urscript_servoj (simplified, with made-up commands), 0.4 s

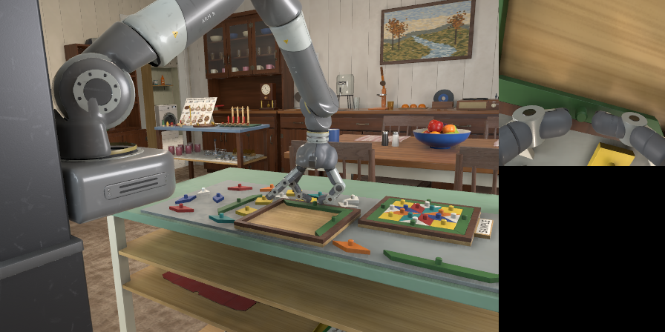R joints 21 49 16 93 -26 47 -122, 643 -82 38, 0 6 -100, -35 94 5, 18, tips 0 -22 158, 30 125 157, 0 19 160, -30 125 157. Torso joints 738. Base. Camera -268 -619 357, 75 64 -19, 64 -77 -4
servoj([0.3677, 0.8526, 0.2776, 1.6283, -0.4525, 0.8206, -2.1353])
rq_move(226)
set_thumb([0.000, -0.022, 0.158])
set_index([0.030, 0.125, 0.157])
set_middle([0.000, 0.019, 0.160])
set_ring([-0.030, 0.125, 0.157])
set_torso([0.738])
set_base([0.000, 0.000, 0.0000])

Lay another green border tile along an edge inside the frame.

servoj([0.3676, 0.8125, 0.2865, 1.6408, -0.4524, 0.8526, -2.1413])
rq_move(225)
set_thumb([0.000, -0.021, 0.158])
set_base([0.000, 0.000, 0.0004])
